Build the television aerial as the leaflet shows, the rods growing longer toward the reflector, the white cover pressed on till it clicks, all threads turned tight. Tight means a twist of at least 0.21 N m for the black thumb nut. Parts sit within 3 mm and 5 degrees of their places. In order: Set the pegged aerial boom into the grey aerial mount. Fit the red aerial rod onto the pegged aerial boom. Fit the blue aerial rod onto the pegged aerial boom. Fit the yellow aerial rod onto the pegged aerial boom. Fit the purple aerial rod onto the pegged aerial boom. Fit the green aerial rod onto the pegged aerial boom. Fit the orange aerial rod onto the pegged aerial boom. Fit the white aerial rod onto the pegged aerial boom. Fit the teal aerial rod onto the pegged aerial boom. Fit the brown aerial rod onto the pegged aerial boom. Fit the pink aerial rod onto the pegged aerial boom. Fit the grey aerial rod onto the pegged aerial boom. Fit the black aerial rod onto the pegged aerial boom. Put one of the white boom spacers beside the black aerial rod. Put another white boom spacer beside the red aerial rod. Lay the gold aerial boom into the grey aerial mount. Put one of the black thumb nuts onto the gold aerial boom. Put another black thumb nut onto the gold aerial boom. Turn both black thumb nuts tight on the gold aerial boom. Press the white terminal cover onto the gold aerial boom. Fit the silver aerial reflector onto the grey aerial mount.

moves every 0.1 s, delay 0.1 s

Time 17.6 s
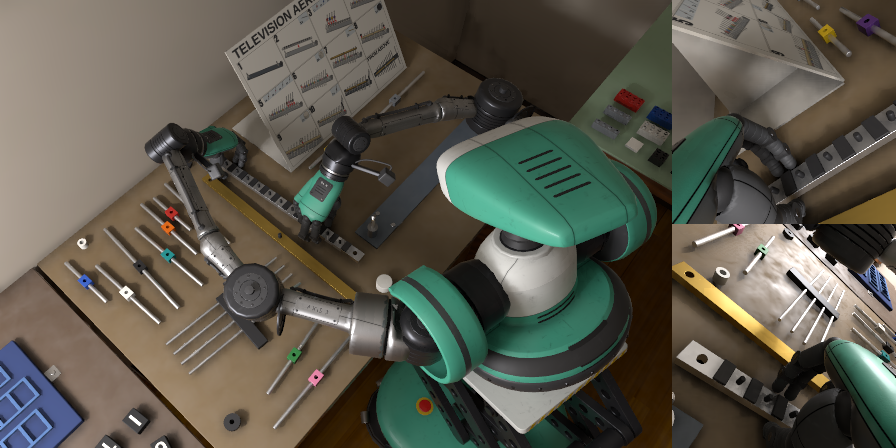C561 R493755388496600497438495421028t515525624i523568625m506569625r490540566l479540560e583724443 L443755428503600504438504421029t515475624i523432626m506431625r490459566l479461560e466725340

Rt501508499i500497499m500498499r500500499l500500499 Lt501492498i500503499m500503499r500500499l500500499
Rt502514496i499495498m500496498r500500497l500500498 Lt502485495i499506497m500504497r500500497l501500497
Rt503523491i498491496m500491495l501500497 Lt503477492i498511496m500508496
Rt502522492i498490496r500500497 Lt502478492i498512496m500509496r500500497l501499497
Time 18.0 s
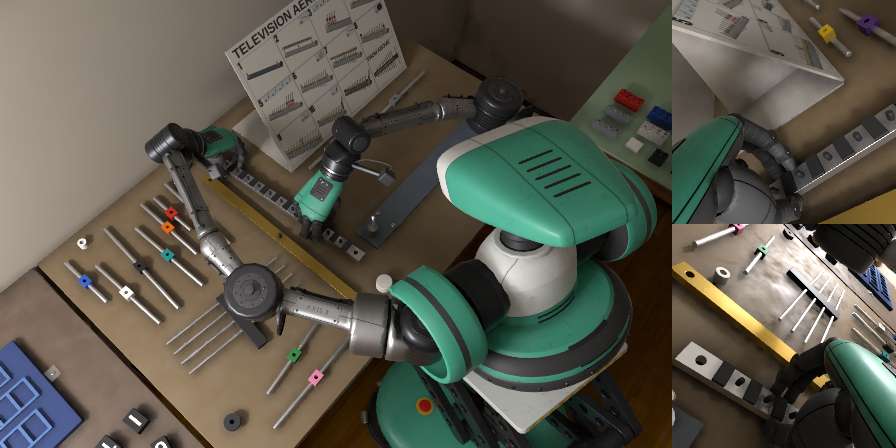C561 R493755388496600497438495421020t515529624i524563625m506564625r490540565l478540559e583724443 L443755428503600504438504421019t515470624i523436626m506436625r490459565l478461559e466725341

R500496499t502522492i499488496m499489496r500500497l501501498 L500496500t502478492i499513496m500510496r500500497l501500497
R500491499l501500498 L500490500l501500498
R500483500r500500497l500500498 L500482500m499511496r500500497l500500498e501489502
R500475500l500500498 L501475500l500500498
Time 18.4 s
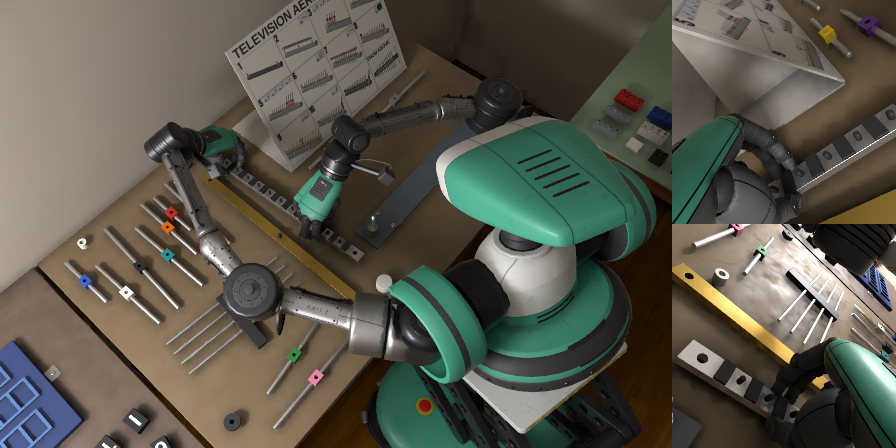C561 R492753388496600497438495421016t515531623i524563625m506563624r490540561l479540556e583724443 L443754428503600503438504421017t515468624i524437625m507436624r490460561l479461555e466725341

R500464500m500490496r500501497l500500498 L501463499
R501455500500499500500e496476493 L501455499m500510496r500499498l500499498
R506451505500496500500r500501498l500501498e500475495 L501450497500496501500
R514454510500491500500 L503454493500491501500
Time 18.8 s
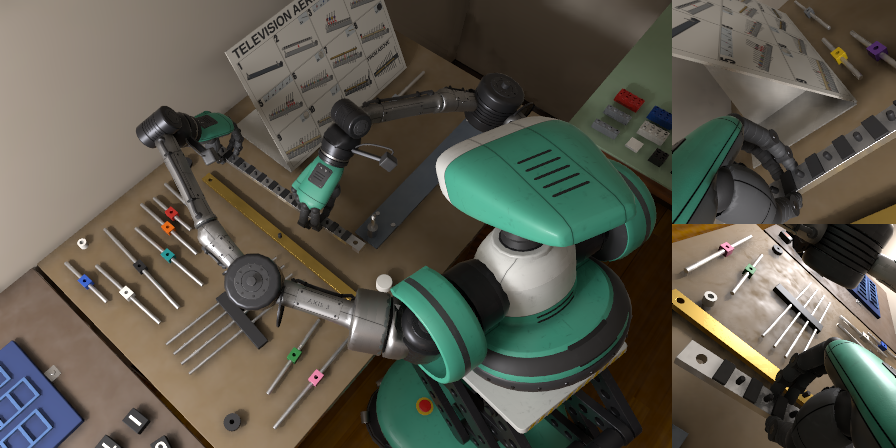C561 R492743388496600497438495421016t515531623i524563625m506563624r490540558l479540553e582717441 L443743428503600504438505421017t515468624i524437625m506437624r490460559l479461553e467718344

R526465518500485500500 L509465489499485500500t503477492r500499498l500499499
R535476524500481500500r500501499l500501499 L515476487500481500500
R541487529500479500500 L520487485500479500500
R543494531500477499500e517507514 L524494482500478500500r499499499
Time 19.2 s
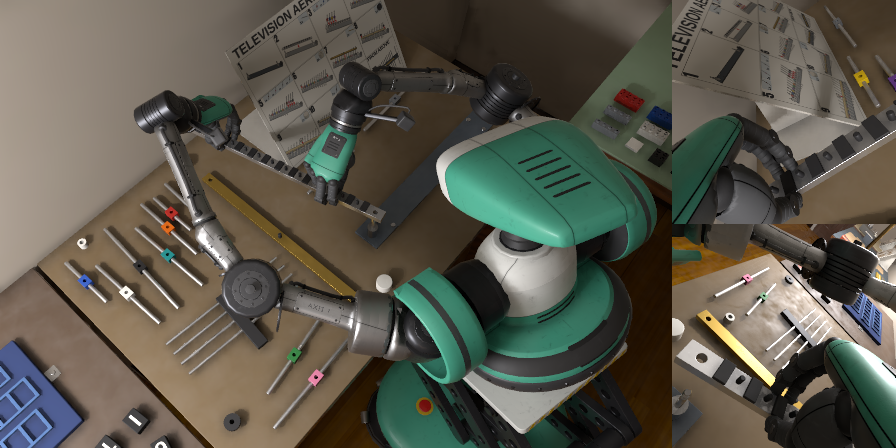C561 R502725394496600496454495411016t515531623i524563625m506563624r490541557l478541552e585713442 L446726424501600504454504411017t515468624i524437625m507437624r490458556l478459551e466714336

R543499533501476499500r499501499e517507513 L528498481500477499500
R541500534501475499500e520502512 L530499481500476499500
R541501533500476499500e522498512 L535499482500477499500
R542501532500479499500e523500512 L539500485500480499500
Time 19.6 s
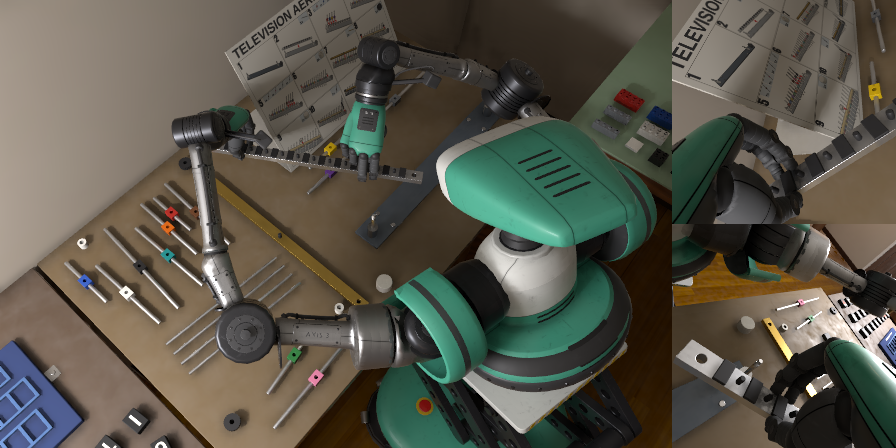C561 R517724406497600496480496402016t515531623i524563625m506563624r490542556l478542551e592716448 L454724418500600504481504402016t515468624i524437625m507437624r490458556l478459551e465716319

R544502526500484499500e526507513 L544501491500485499500
R544503520500490499500e529510513 L545502498499491500500
R537504512500495499500e527509511 L537503502499496500500
R527504507e522506508 L527502504
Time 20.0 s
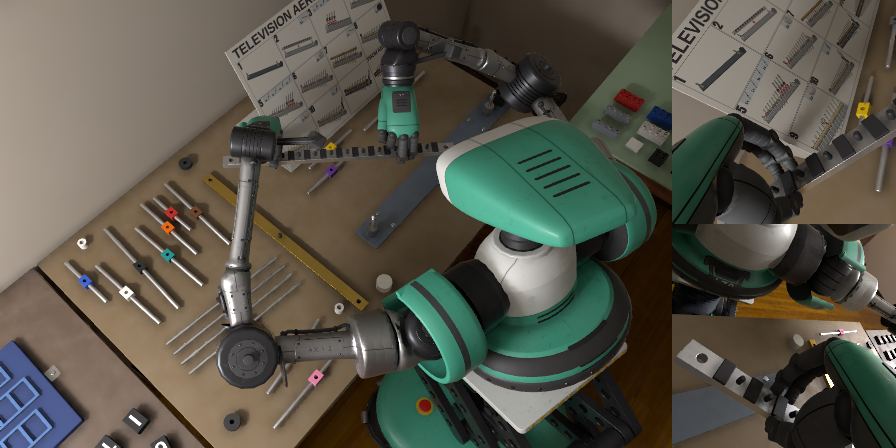C561 R536725418498600496507496400016t515531623i524563625m506563624r490542556l478542551e603717454 L473725413499600505507505400016t515468624i524437625m507437624r490458556l478459551e466716312

R514503502 L514502502500500499500
R505501501
hold
hold
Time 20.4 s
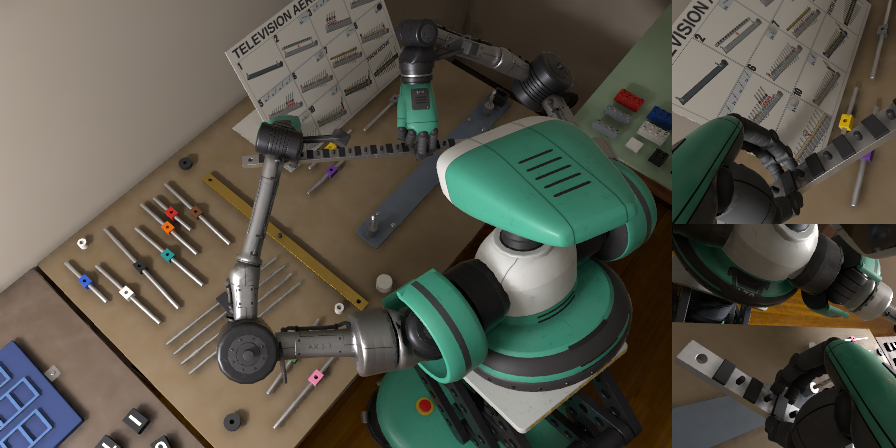C561 R543726420498600496509496400016t515531623i524563625m506563624r490542556l478542551e609719456 L480726414499600504509504400016t515468624i524437625m507437624r490457556l478459551e466715313

hold
R500501500 L500500500
L500501500e501496499
Le502492496
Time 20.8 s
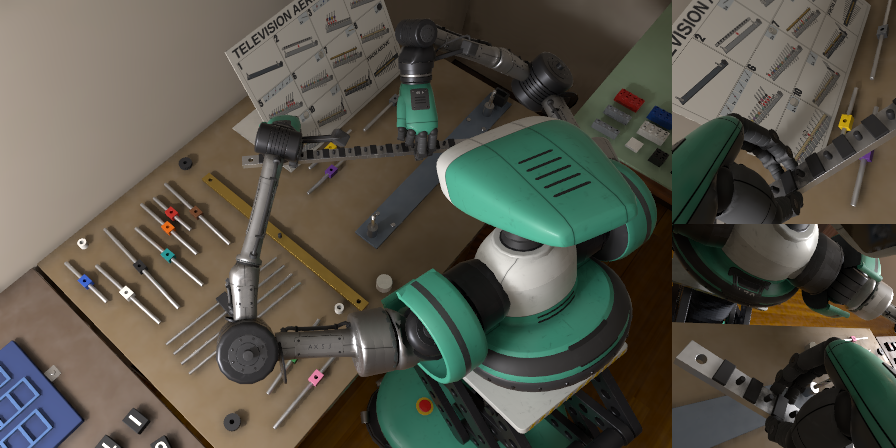C561 R543726420499600496509496400016t515531623i524563625m506563624r490542556l478542551e609719456 L480726414500600504508504400016t516468624i524437625m507437624r490457556l478459551e466715313

Re504493497 Le503489495
R501501499e505492496 L501500499e503488494
Re506490495 L500501500e503486493
Re507487494 L500501500e504483492
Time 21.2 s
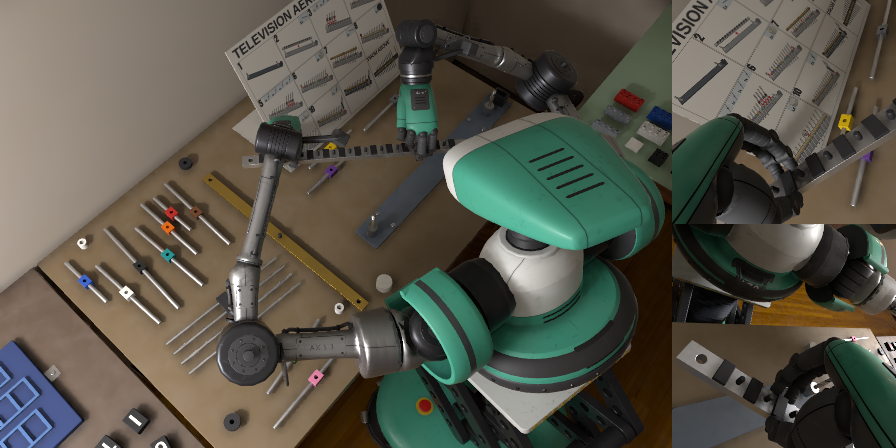C561 R543726420499600496509496400016t515531623i524563625m506563624r490542556l478542551e610717455 L480726414500600504508504400016t515468624i524437625m507437624r490457556l478459551e467711311

Re508486494 Le504481492
R501500499e508485493 Le505480492
Re508483492 Le505478492
Re508482491 Le505477492
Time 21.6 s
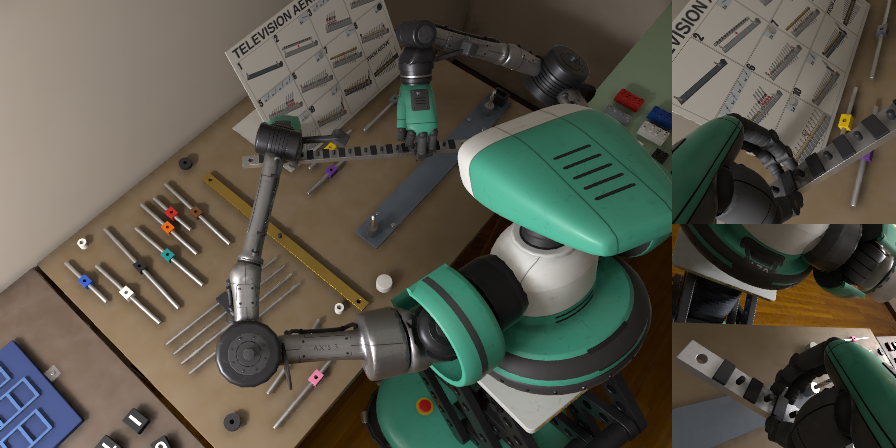C561 R543726420499600496509496400016t515531623i524563625m506563624r490542556l478542551e613711452 L480726415500600504508504400016t516468624i524437625m507437624r490457556l478459551e468704308

Re507482491 Le505477493
Re506482491 Le505477494
Re506482491 Le505477495
R501500499e505481491 Le505477495
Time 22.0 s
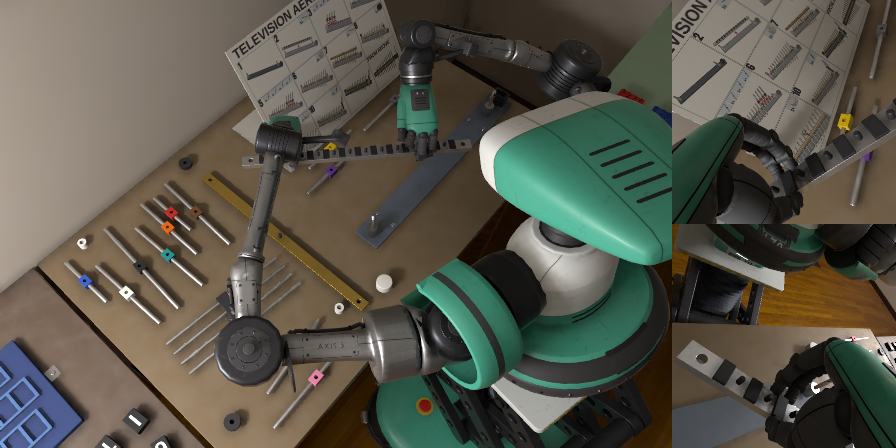C561 R543726420499600496509496400016t515531623i524563625m506563624r490542556l478542551e616704449 L480726415500600504508504400016t516468624i524437625m507437624r490457556l478459551e470694306

Re505482492 L500499499e504479496
R501499499e504483492 Le504481497
Re503486493 Le503483498
R500498500e502487494 Le503484498
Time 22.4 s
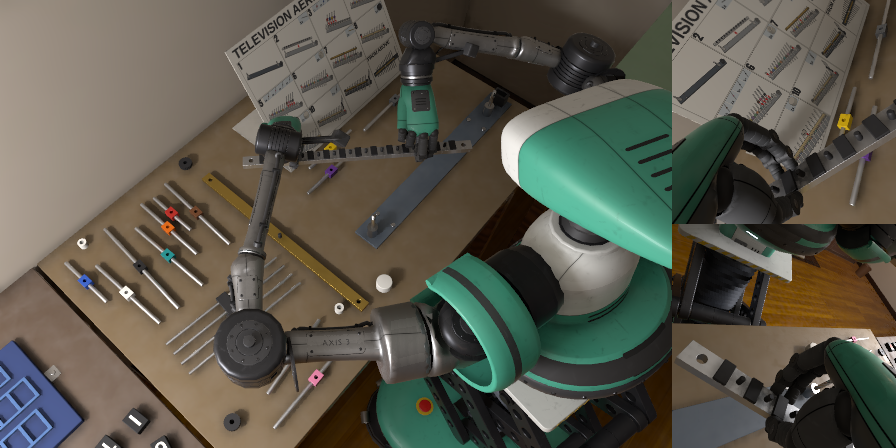C561 R543726420499600496509496400016t515531623i524563625m506563624r490542556l478542551e618697445 L480726414500600504508504400016t516468624i524437625m507437624r490457556l478459551e472686304

R501499499e502490495 L500499499e502488498
Re501491496 Le502490499
hold
Re500496498 Le501496500
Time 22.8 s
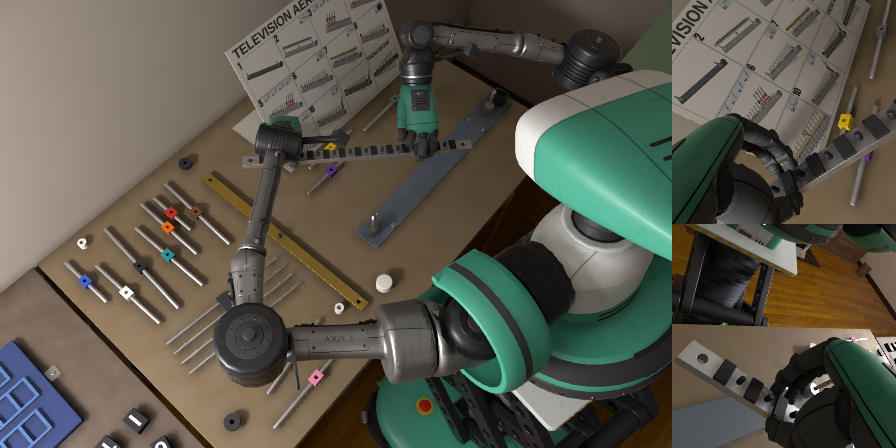C561 R543726420499600496509496400016t515531623i524563625m506563624r490542556l478542551e619692443 L480726414500600504508504400016t516468624i524437625m507437624r490457556l478459551e473680304

L500499500
hold
hold
hold
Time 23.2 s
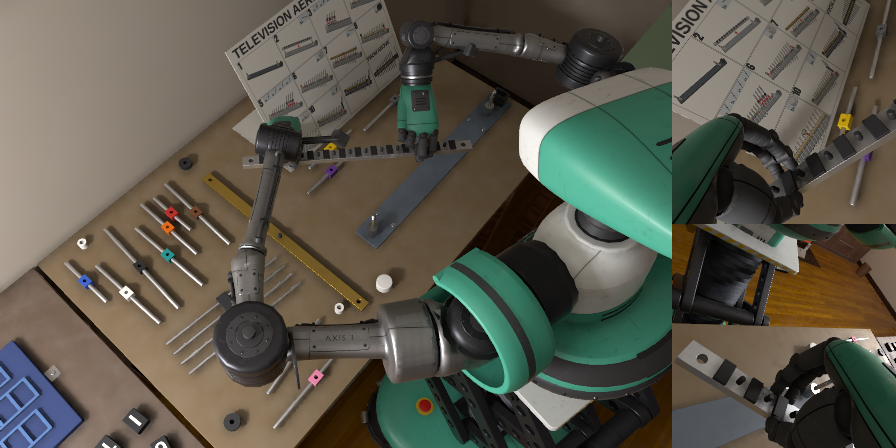C561 R543726420499600496509496400016t515531623i524563625m506563624r490542556l478542551e619691442 L480726414500600504508504400016t516468624i524437625m507437624r490457556l478459551e474679304

R510499502 L509499502
R521501505500499500500 L520501504
R534503509500498500500 L533502506500498501500
R540503514500495500500 L541503504500495501500
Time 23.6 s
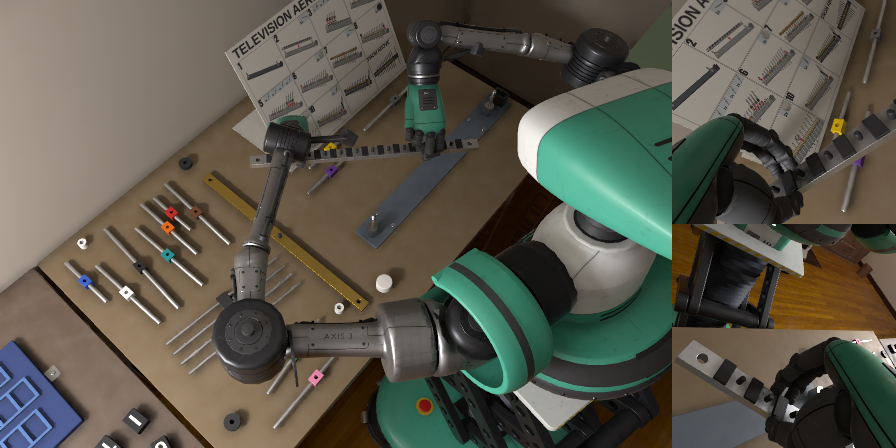C561 R548727421498600496509496401016t515531623i524563625m506563624r490542556l478542551e623692443 L485727415500600504508504400016t516468624i524437625m507437624r490457556l478459551e473679305

R539503525500486500500e524499503 L545504494499486500500
R532504534500477500500e509491502 L543505483499477500500
R522503538500471499500e494479502 L542504477500471500500
R515503538500468499500e486472501 L543503475501469500500
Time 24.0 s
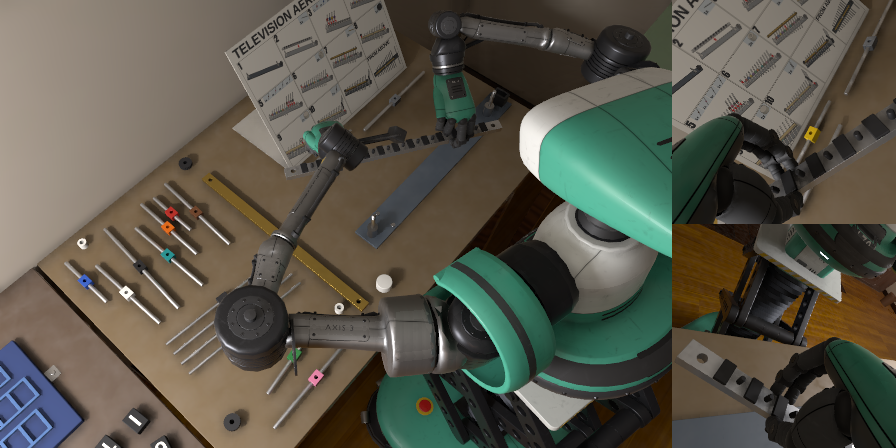C561 R561728431498600496526497404016t515531623i524563625m506563624r490542556l478542551e632692445 L500728413499600504526504403017t516468624i524437625m507437624r490457556l478459551e473679309

R510502536500469500500e483468499 L544502477500469500500e503494537
R510502532500471500500e484465497 L546502481500471500500e507492551
R514502527501477500500e492470498 L547502487499477501500
R519502521501483500500t501522492r500501500e502478499 L545504493499483500500
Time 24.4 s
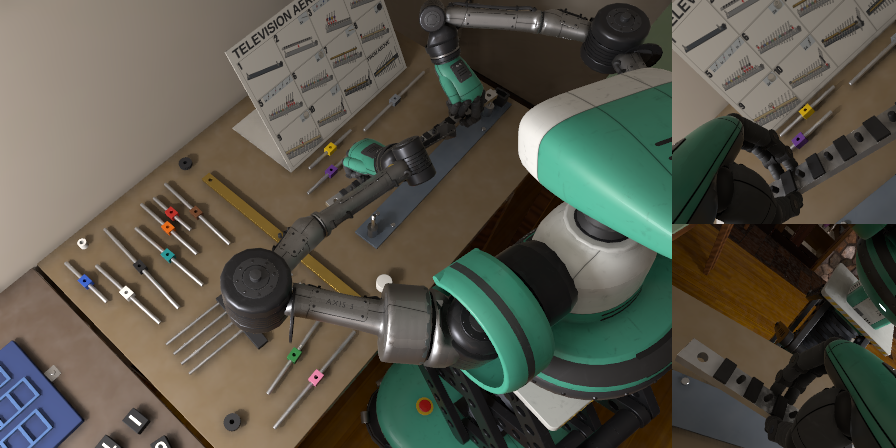C561 R566730445500600496564497423016t515531623i524563625m506563624r490542556l478542551e627680445 L518730405498600505563505423016t515468624i524437625m507437624r490457556l478459551e474677322

R521502514501490500500e510484500 L536503499499491500500
R519501508e513487500 L525502502
R512501503e509492500 L513501502
hold
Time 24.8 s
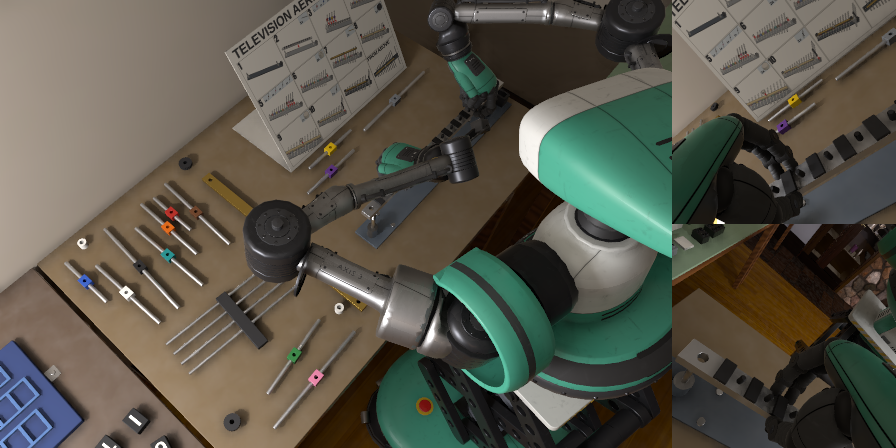C561 R575731452500600497575498434016t515531623i524563625m506563624r490543556l478542551e630673444 L533731404497600504574505433016t515468624i524437625m507437624r490457556l478459551e480677340

hold
L500500499
hold
R500501500 L501501499500499500500
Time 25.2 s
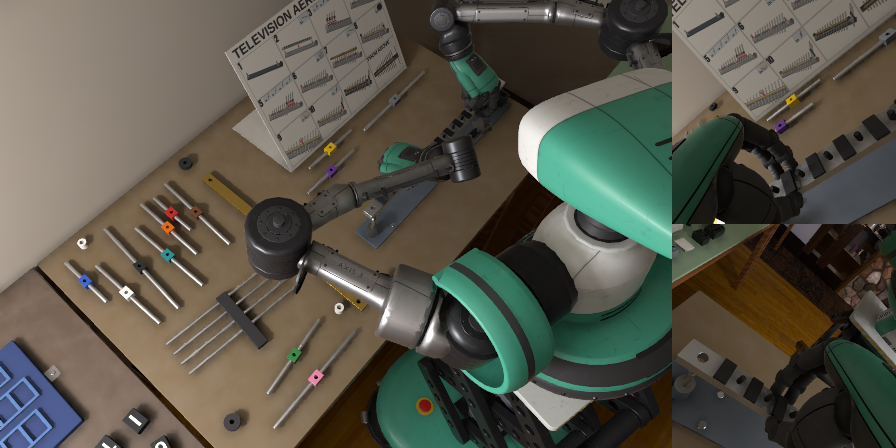C561 R575731452501600497575498434016t515531623i524563625m506563624r490543556l478542551e631672444 L534731404497600503574504433016t515468624i524437625m507437624r490457556l478459551e480677342

R500503499500499501500 L502503498500499501500
R500506499 L502505498501499501500
R500507499501499501500 L501507498501499501500
R500507499 L500507499
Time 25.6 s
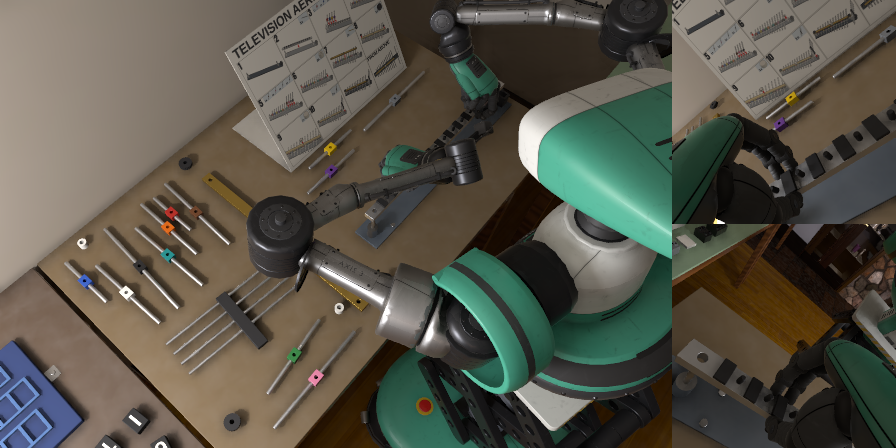C561 R575733452500600497576498435016t515531623i524563625m506563624r490543556l478542551e631672444 L534733403496600504575505434016t515468624i524437625m507437624r490457556l478459551e481678343

R500507499 L500507500
R500505500 L500505500
R500502500
hold
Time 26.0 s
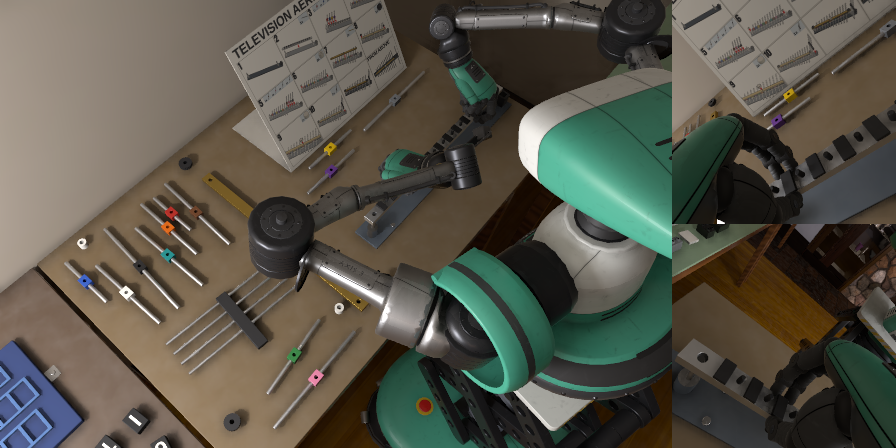C561 R575736452500600498576499435016t515531623i524563625m506563624r490543556l478542551e631674445 L534736403496600504575506435016t515468624i524437625m507437624r490457556l478459551e481679343

hold
R500507500 L500507500
R500515500 L500516500
R500521500 L500521500
R500520500e498506500 L500519500
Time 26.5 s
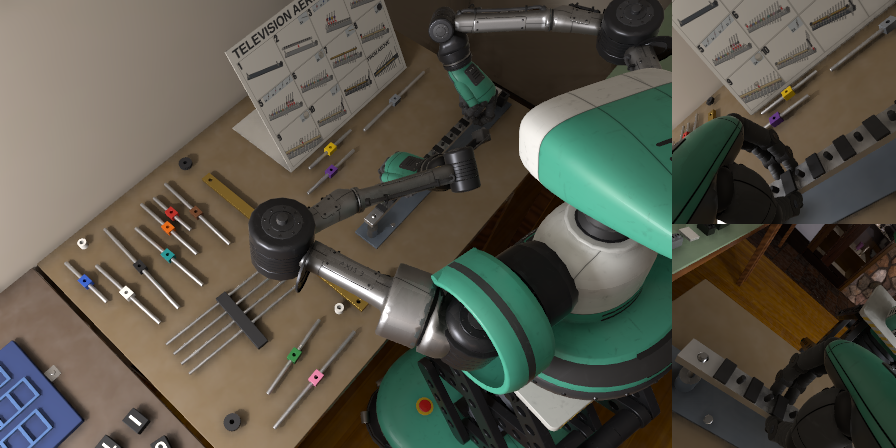C561 R575739452499600498576499435016t515531623i524563625m506563624r490543556l478542551e631675445 L534739403496600504576506435016t515468624i524437625m507437624r490457556l478459551e481681343

R500516499e497504500 L500515499
R500510499e498502500 L501510499
L501505499
R500501500
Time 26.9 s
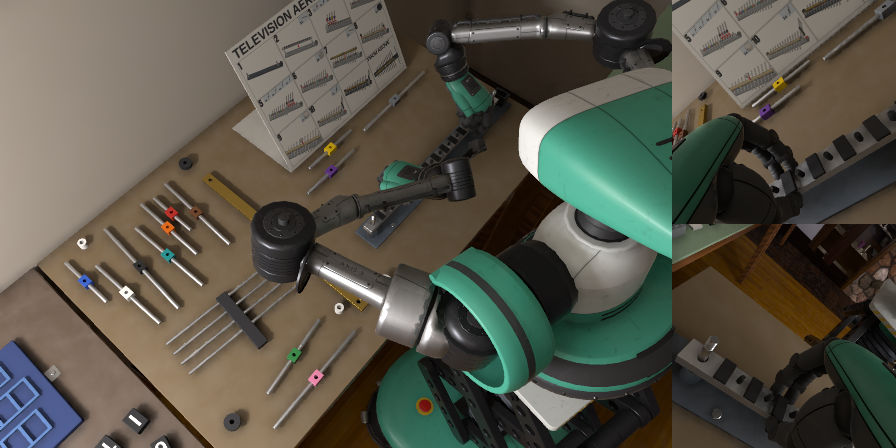C561 R575746452500600498576499435016t515531623i524563625m506563624r490543556l478542551e630677445 L534746403496600504576506435016t515468624i524437625m507437624r490457556l478459551e481684344

L500499500
hold
hold
Rt500512497i499494498m500495498 L500500500t501488496i499507498m499505498
Rt501500500i500499500m500499500 Lt500499500i500501500m500501500
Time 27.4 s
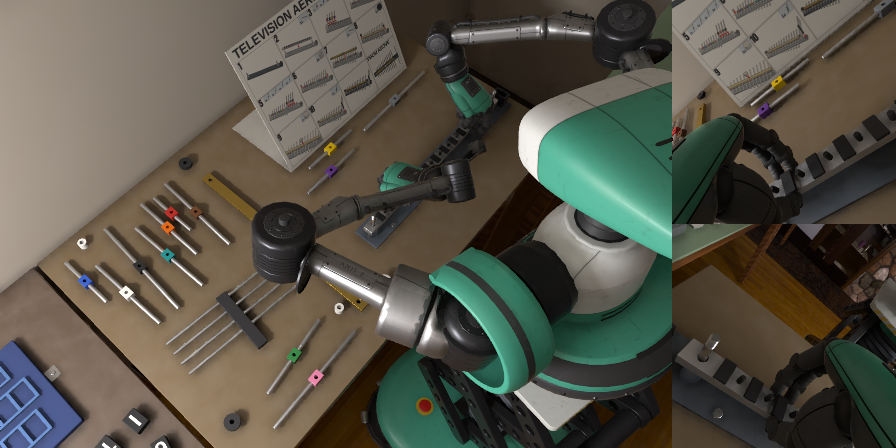C561 R575746452500600498576499435016t515531623i524563625m506563624r490543556l478542551e630677445 L534746403496600504576506435016t515468624i524437625m507437625r490457556l478459551e481684344

Rt500499500i500501500m500501500 Lt500501500i500499500m500499500
Rt500499500i500502500m500502500 Lt500501500i500498500m500498500
Rt500499500i500502500m500502500 Lt500502500i500498500m500498500
Rt500498500i500502500m500502500 Lt500502500i500497500m500497500
Lt500503500
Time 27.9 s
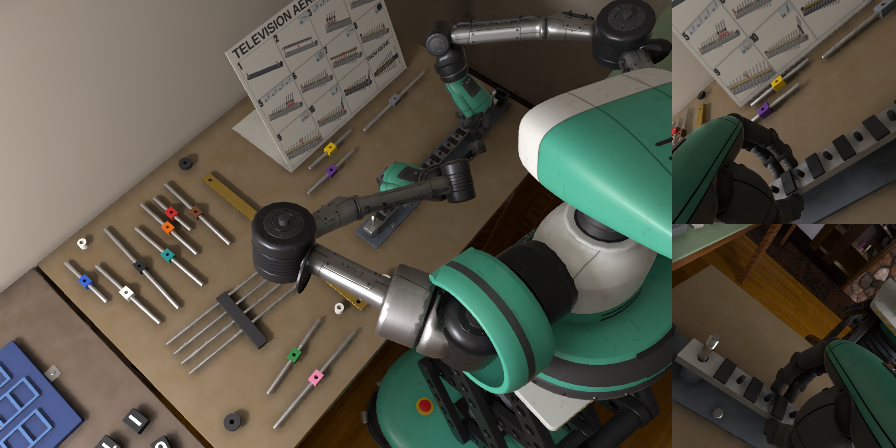C561 R575746452499600498576499435022t515529624i524565625m506565625r490543556l478542551e630677445 L534746403496600504576506435022t515471624i525434626m507434625r490457556l478459551e481684344

Ri500501500m500501500r500499501l500499501 Lm500499500r500501501l500501501
Rt500499500i500501500m500502500r500499502l500500503 Lt500502500r501503503l501502503
Rt500499500i500502500r500498506l501498505 Li499499500r500502506l501502505
Rt500498500r500499504l501499503 Lt500501500r500501504
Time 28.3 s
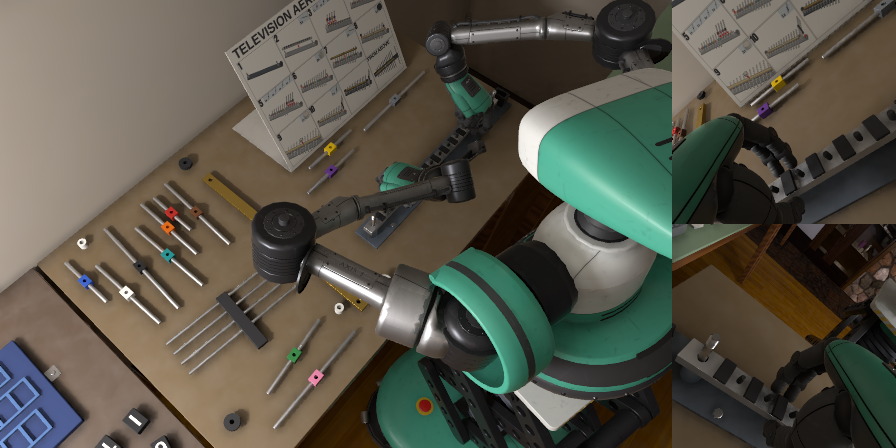C561 R575746452500600498576499435025t515527624i524567625m506567625r490542558l478541553e630677445 L534746403496600504575506435026t515474624i525432625m507432625r490460558l478460553e481685344

Rr500499507l501498505 Lm500499500r500500503
R501497500r500499505 L500497500r500500502l500500502
R501494500r500499503 L500494500r500500502
R500488500r500500502l500500501 L500487500r500500502l500500502
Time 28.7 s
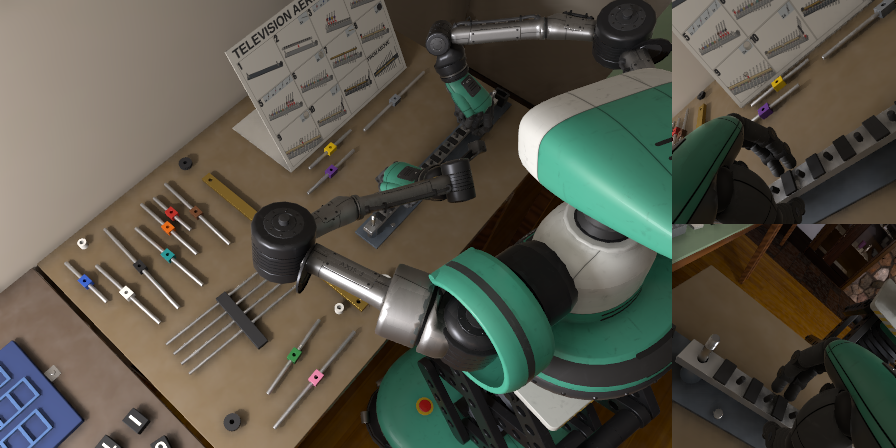C561 R575745452500600498576499435028t515525624i524568625m506568625r490540565l479539559e630677445 L534746403496600504575506435028t515474624i524431626m507432625r490460562l478461557e481684344

R500481500r500500501l500500501 L501481499r500500502e499488499
R500477500 L500477499r500500502l501500502
R500477500 L500477500r500500502
R500480500 L496479500
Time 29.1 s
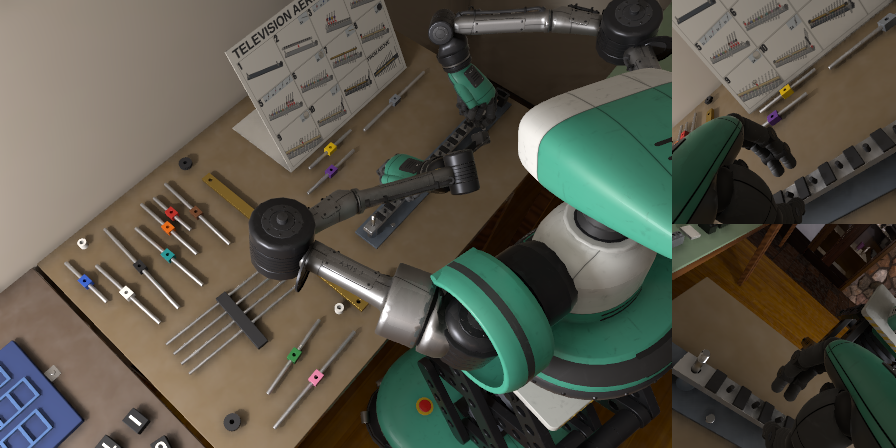C561 R575738452499600498576499435028t515525624i524568625m506568625r490540566l478539560e631675445 L534738403496600504575506435028t515474624i524431626m507431625r490460565l479461559e481681343

R500482500 L489482499
R500485499e500492499 L476484499499501500500
R500487499e500493499 L462486501499504500500
R500490499e500494499 L449488504499508501500
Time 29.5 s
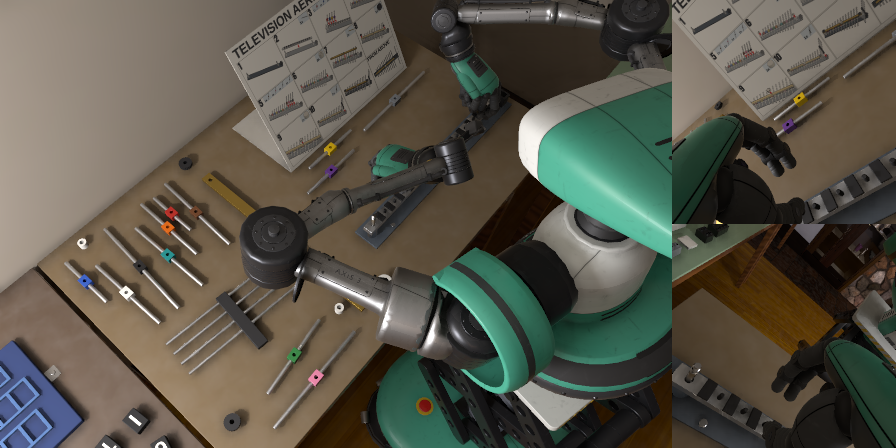C561 R575731452499600498576499435028t515525624i524568625m506568625r490540566l478539560e632672444 L528731403496600504575505434028t515474624i524431626m507431625r490460566l479461560e479677338

L441492507499515501500
R500499500 L438495508498521502500
L437496505498525503500
L437496500498527504500
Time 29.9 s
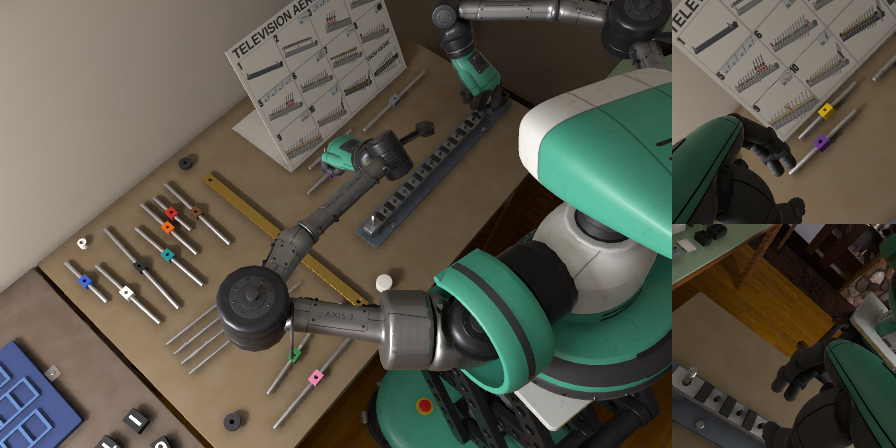C561 R575729452499600498576499435028t515525624i524568625m506568625r490540566l478539560e632670444 L504728405494600502558505418028t515474624i524431626m507431625r490460566l479461560e474677315

L437496492499528504500
L439496484499529504500
L440496477499528504500
L443496472500527504500
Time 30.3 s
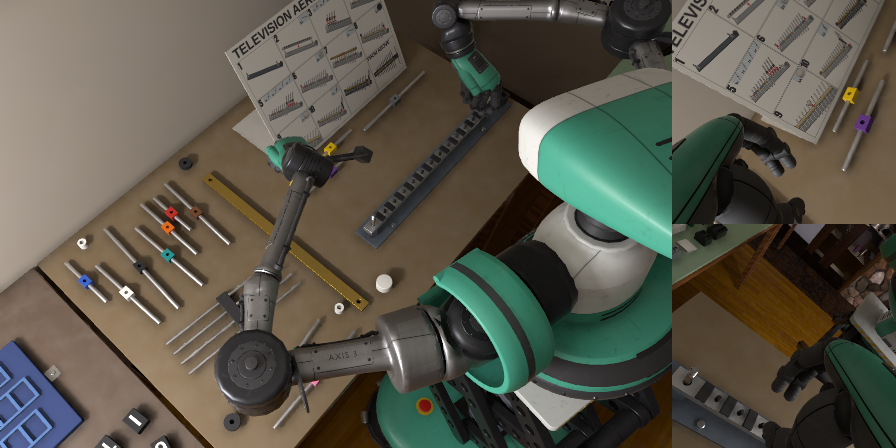C561 R575729452499600498576499435028t515525624i524568625m506568625r490540566l478539560e632671444 L479726401489599502522504402028t515474624i524431626m507431625r490460566l479461560e475680295

L445497468501525503500
L448499468501520503500
L453503472500513502500
L462507480500507502500
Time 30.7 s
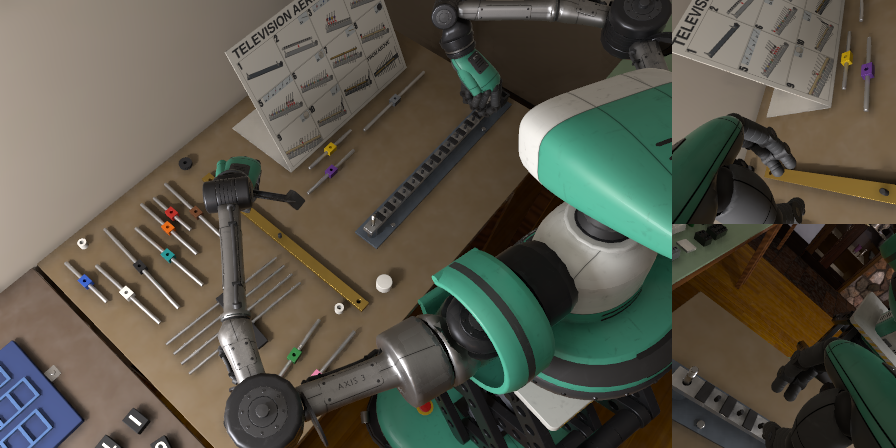C561 R575729452499600498576499435028t515525624i524568625m506568625r490540566l478539560e632671444 L457726389486599507491505401028t515474624i524431626m507431625r490460566l479461560e479682281

L473510488
L484509495
hold
L499501500
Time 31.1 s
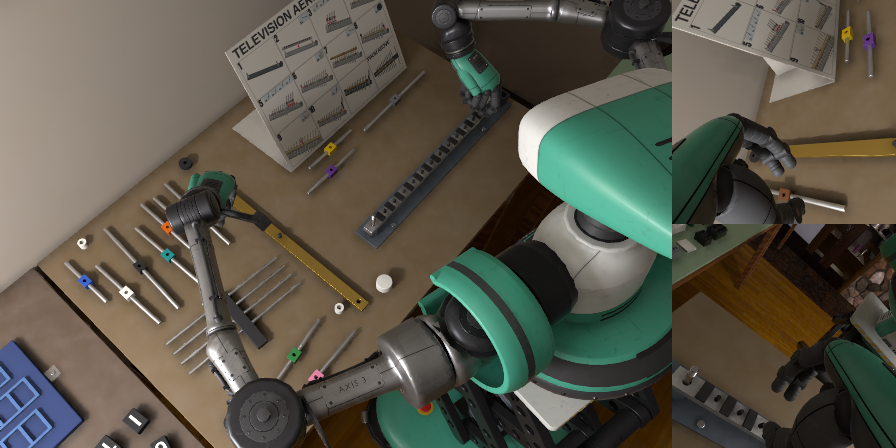C561 R575729452499600498576499435028t515525624i524568625m506568625r490540566l478539560e632671444 L447729385485599507487505401028t515474624i524431626m507431625r490460566l479461560e480682280

hold
hold
B499502497
B497510488
B493521475
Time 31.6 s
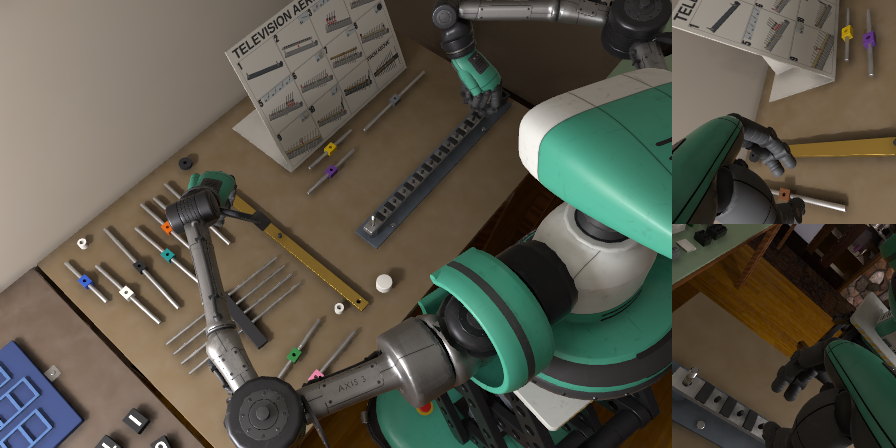C561 R575730452499600498576499435028t515525624i524568625m506568625r490540566l478539560e632671444 L447729385485599507487505401028t515474624i524431626m507431625r490460566l479461560e479682280

B489532463
B486539455
B485544450
B486545448
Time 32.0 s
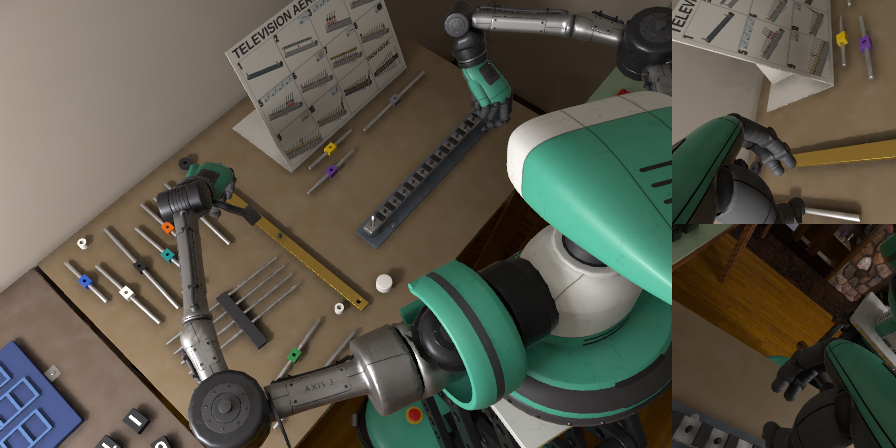C561 R580729442499600498568499427028t515525624i524568625m506568625r490540566l478539560e635671431 L445729390486599509476505403028t515474624i524431626m507431625r490460566l479461560e468682282

B487542451
B488536458
B490527468
B494517480
